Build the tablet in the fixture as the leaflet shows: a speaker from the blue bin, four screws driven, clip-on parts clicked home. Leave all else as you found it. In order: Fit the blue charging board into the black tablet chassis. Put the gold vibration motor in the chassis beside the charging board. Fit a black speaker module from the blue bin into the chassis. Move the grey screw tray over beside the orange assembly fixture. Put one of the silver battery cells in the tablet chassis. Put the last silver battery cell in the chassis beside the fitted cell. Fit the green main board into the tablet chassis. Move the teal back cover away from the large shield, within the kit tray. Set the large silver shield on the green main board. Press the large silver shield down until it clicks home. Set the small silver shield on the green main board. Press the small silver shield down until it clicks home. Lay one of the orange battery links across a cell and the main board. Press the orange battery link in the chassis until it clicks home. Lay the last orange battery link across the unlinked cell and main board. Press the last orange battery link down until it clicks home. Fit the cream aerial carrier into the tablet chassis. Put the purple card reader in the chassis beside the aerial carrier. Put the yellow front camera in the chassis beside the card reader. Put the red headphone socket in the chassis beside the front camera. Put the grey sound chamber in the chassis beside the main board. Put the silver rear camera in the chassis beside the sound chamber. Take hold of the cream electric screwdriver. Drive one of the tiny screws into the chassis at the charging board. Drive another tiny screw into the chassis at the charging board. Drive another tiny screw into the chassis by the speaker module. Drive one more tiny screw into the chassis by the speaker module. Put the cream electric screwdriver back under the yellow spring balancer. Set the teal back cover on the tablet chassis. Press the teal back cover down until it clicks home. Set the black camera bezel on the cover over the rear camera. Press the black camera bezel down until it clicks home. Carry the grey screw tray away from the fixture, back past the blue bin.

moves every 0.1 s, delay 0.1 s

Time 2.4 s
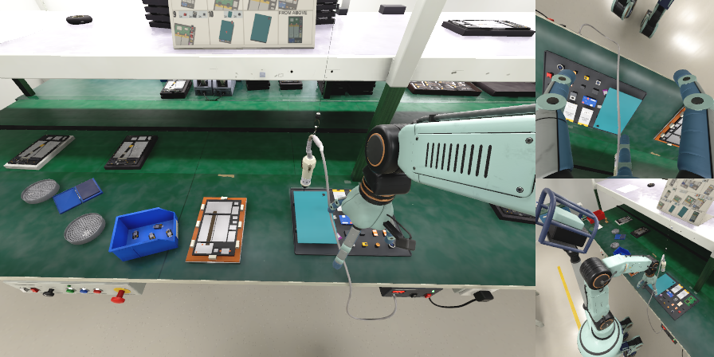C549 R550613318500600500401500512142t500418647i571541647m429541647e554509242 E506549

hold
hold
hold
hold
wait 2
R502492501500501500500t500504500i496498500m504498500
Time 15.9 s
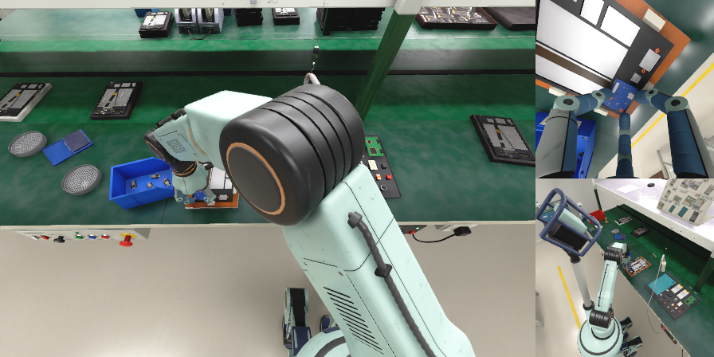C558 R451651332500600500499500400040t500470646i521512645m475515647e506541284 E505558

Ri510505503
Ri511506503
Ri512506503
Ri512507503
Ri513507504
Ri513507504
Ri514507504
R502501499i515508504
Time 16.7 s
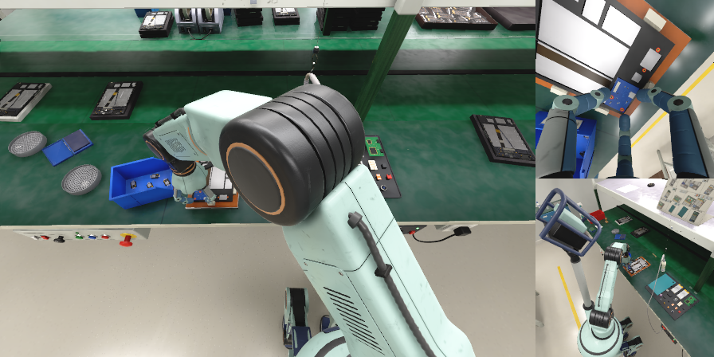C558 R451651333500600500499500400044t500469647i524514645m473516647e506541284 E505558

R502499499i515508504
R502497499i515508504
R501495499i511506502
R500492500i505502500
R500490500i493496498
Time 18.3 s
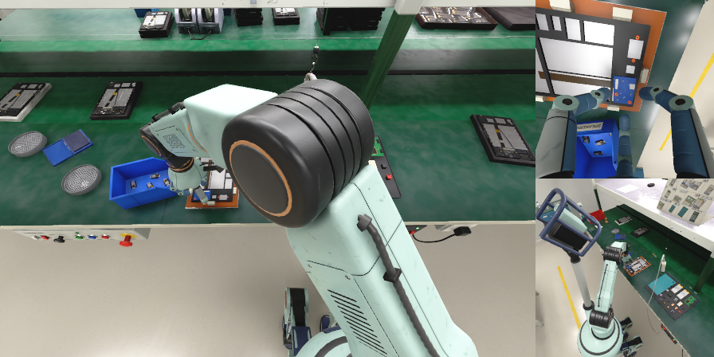C558 R450647334498600503455502411047t500469647i528516647m473516647e507540283 E505558

R496502503503532501500
R496503503502531501500
R496505503502523501500
R497507502501511500500
R499506500500504500500
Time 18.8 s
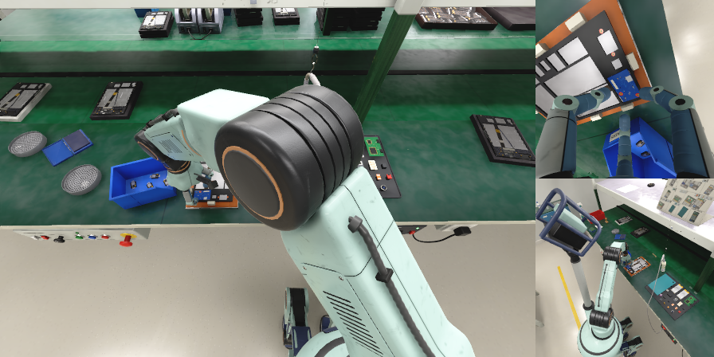C558 R448648336499600509415504447047t500469647i528516647m473516647e505541283 E505558

R500504500
hold
hold
R500500501
hold
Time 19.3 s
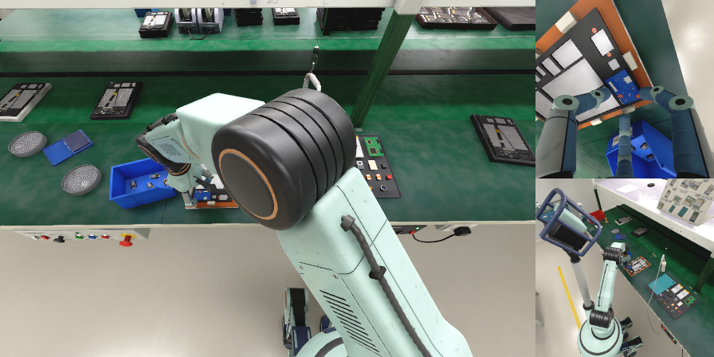C558 R447650336500600509413504451047t500469647i528516647m473516647e504542284 E505558

R500500502
hold
R500500501
R500500502
hold
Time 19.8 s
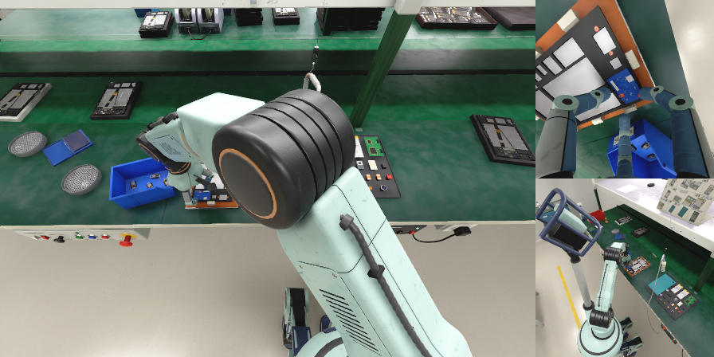C558 R447650337500600509413504450047t500469647i528516647m473516647e504542284 E505558

hold
R500500501
hold
R500499500
R501496498
R505493496497500500500
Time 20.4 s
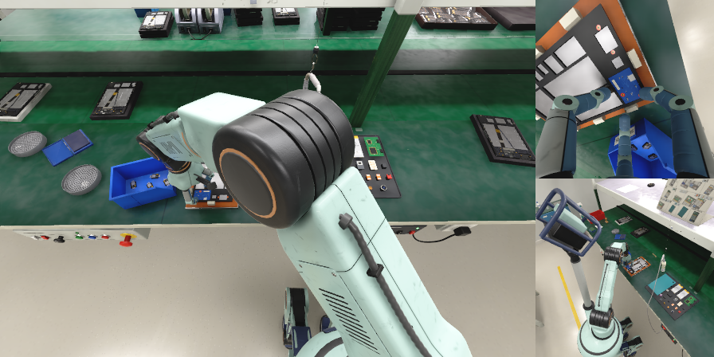C558 R447650338500600509413504450047t500469647i528516647m473516647e504543284 E505558

R509491495493500500500
R509493495493500500500
R507495496496500499500
R503497498498500499500
hold
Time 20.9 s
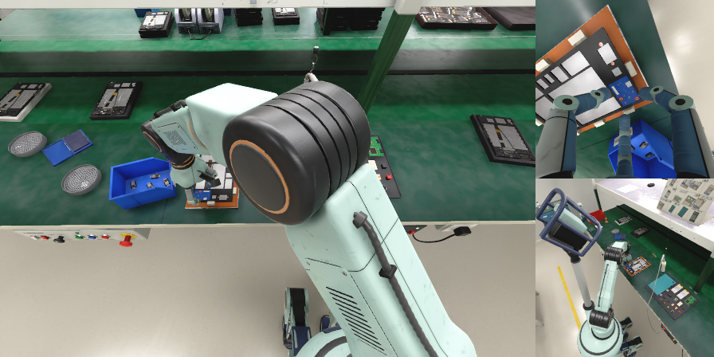C558 R451647335500600501413500450047t500469647i528516647m473516647e507540284 E505558

hold
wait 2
Rt500497501i502501501m498501501
Rt500485504i512507504m487507504
Rt500471504i528516504m472516504
Rt500458499i537521499m463522499
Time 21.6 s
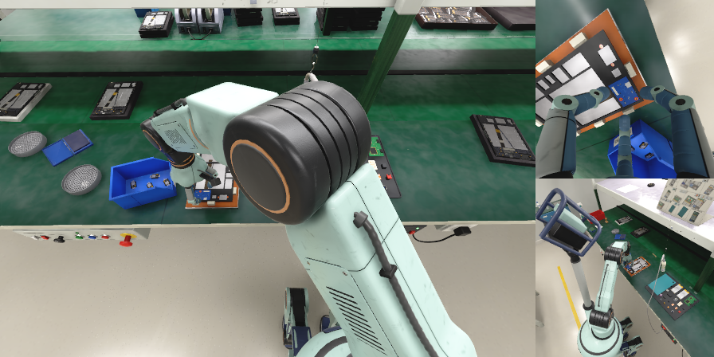C558 R451646335500600500413500450056t500464649i531518648m470518648e507540284 E505558

Rt500468497i531518496m469518496
Rt500479496
hold
hold
Rt500499499
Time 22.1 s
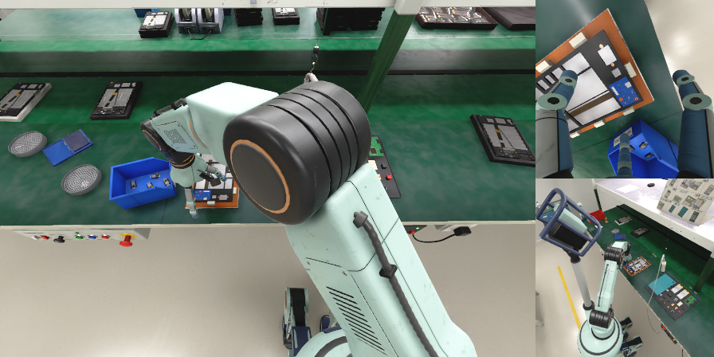C558 R451646335500600500413500450142t500419647i570540647m430540647e507540284 E505558

R504495499500501500500t500512500i490494500m510494500
R510485497500503500500
R523479494500506500500t500511499i491495499m509495499
R539480491500509500500t500507499i492496499m508495499
R550482488500511500500t500505499i491495499m509495499
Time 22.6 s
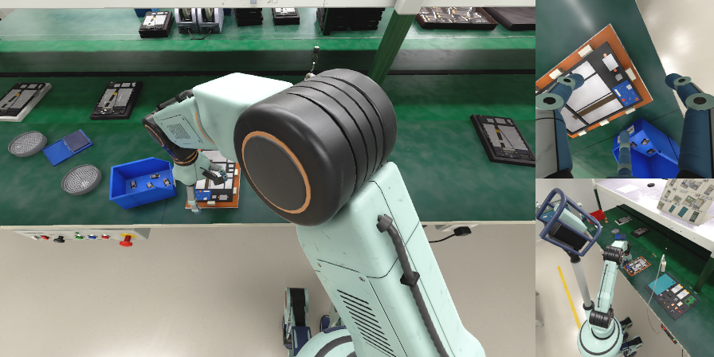C558 R456641333500600500411500455123t500430647i560535647m440535647e511535282 E505558

R552484487500512500500t500505500i490494500m510494500
R554484487499513500500t500506500i490494500m511494500
R553485487499513499500t500508500i489494500m511494500
R555484487499513499500t500508500i490494500m511494500
R554484487499512499500t500508500i490494496m510494495
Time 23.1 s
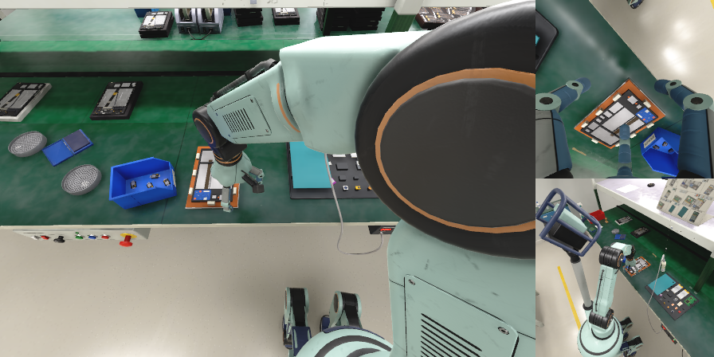C558 R484632326499600501403499476094t500440646i546526647m455526646e531519272 E505558

R553485487499512499500t500508500i490494492m510494491
R554485487500513499500t500509500i488493487m511493487
R554485487500513499500t500511497i489494490m510494491
R554484487499513499500t500512492i490494494m510494495
R554485487499512499500t500512489i491495498m509495498
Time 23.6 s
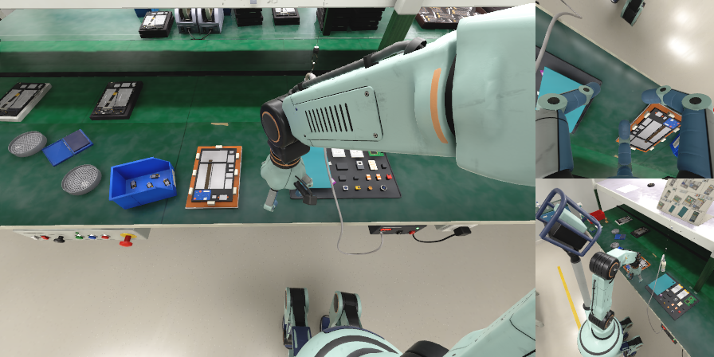C558 R513623318499600501400499500057t500455646i528516635m472516634e547510256 E505558

R554485487499512499500t500512489i495497499m505497499
R555484487499513499500t500510494i495497500m504498500
R554484487500513498500t500507497
R555486489500513498500t500505499m502499500
R556489492499512499500t500505500
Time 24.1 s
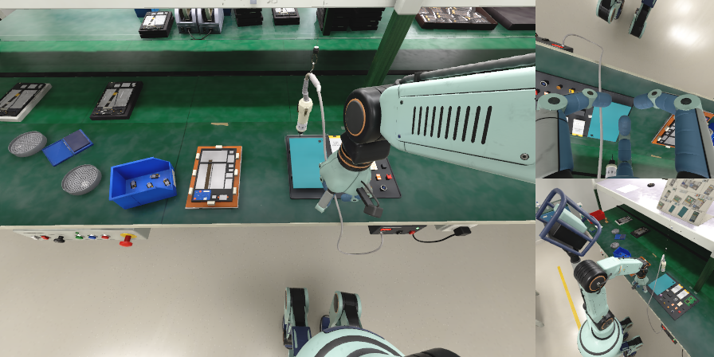C558 R542615310499600501403499523031t500473633i519511633m481511633e554505238 E505558

R554498501499512499500t500505500
R551510513499513499500t500503499i497498498m503499498
R543522525500513499500t500506497i492496495m508496495
R534531535500513498500t500502499i497499498m503498499
R526536539500512498500t500500501i503502502m497501502
